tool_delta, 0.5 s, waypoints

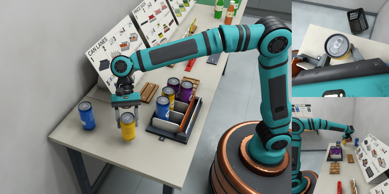R -74 744 668, 7 80 -60, -99 0 -11, 57. Camera 861, 0 67 74, 100 1 0

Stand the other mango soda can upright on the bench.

R482509514492515507490
